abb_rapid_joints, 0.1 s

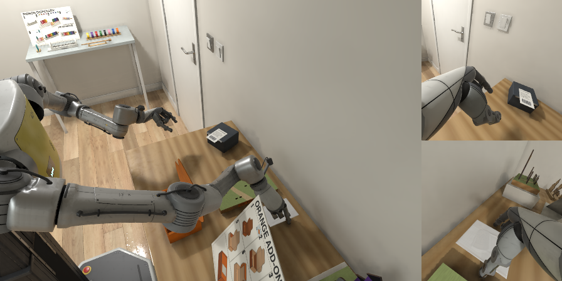R joints 62 21 -84 48 40 -76 145, 809 -229 14, 30 5 -95, 12 -99 -2, 70, tips 9 -8 133, 17 110 134, 6 47 81, -11 43 71. L joints 4 55 -41 128 -16 -66 141, 558 301 150, 63 -44 -64, -57 -82 0, 31, tips 13 -18 134, 16 -83 135, 7 -48 80, -11 -43 71. Torso joints 849. Base. Camera 364 -690 908, 27 70 -66, 92 -39 -4
T_ROB_R: MoveAbsJ [62.3,20.6,-84.4,47.9,40.0,-76.1,145.2], vmax, fine, tool0;
T_ROB_R: g_MoveTo 70.3;
T_ROB_R: Set_thumb [9.1,-7.9,133.5];
T_ROB_R: Set_index [16.6,109.9,134.3];
T_ROB_R: Set_middle [6.5,47.3,80.7];
T_ROB_R: Set_ring [-11.0,43.0,71.4];
T_ROB_L: MoveAbsJ [3.7,55.0,-40.7,127.5,-15.8,-66.2,140.7], vmax, fine, tool0;
T_ROB_L: g_MoveTo 31.2;
T_ROB_L: Set_thumb [13.2,-18.0,134.0];
T_ROB_L: Set_index [15.9,-83.3,135.5];
T_ROB_L: Set_middle [7.1,-47.5,80.1];
T_ROB_L: Set_ring [-10.5,-43.1,71.4];
Set_torso [848.6];
Set_base [0.0,0.0,0.0];

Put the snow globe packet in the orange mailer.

T_ROB_R: MoveAbsJ [62.3,20.3,-84.4,47.3,40.2,-75.7,145.0], vmax, fine, tool0;
T_ROB_R: g_MoveTo 52.3;
T_ROB_R: Set_thumb [11.1,4.1,133.5];
T_ROB_R: Set_index [16.6,93.9,135.3];
T_ROB_R: Set_middle [7.1,47.0,81.5];
T_ROB_L: MoveAbsJ [3.8,55.0,-40.7,127.4,-15.6,-66.2,140.6], vmax, fine, tool0;
T_ROB_L: g_MoveTo 31.4;
T_ROB_L: Set_thumb [13.1,-17.9,134.0];
T_ROB_L: Set_middle [7.1,-47.5,80.0];
T_ROB_L: Set_ring [-10.5,-43.1,71.3];
Set_base [-0.1,0.0,0.0];
